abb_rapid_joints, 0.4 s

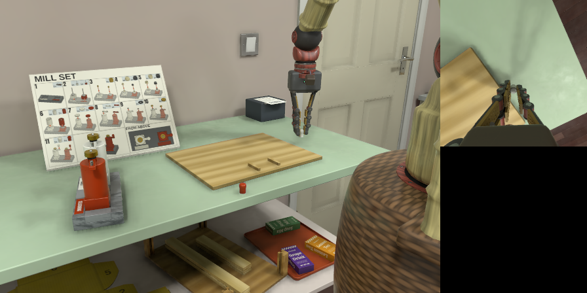R joints 24 23 36 81 0 40 10, 583 -249 915, 0 0 -100, -57 -82 0, 14. Torso joints 265. Camera -176 615 1253, 77 -55 -33, -59 -81 -2
MoveAbsJ [24.4,22.8,36.0,80.5,0.2,40.4,10.2], vmax, fine, tool0;
g_MoveTo 14.1;
Set_torso [265.1];

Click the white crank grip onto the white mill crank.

MoveAbsJ [19.4,15.4,33.8,84.4,0.2,46.4,13.6], vmax, fine, tool0;
g_MoveTo 9.1;
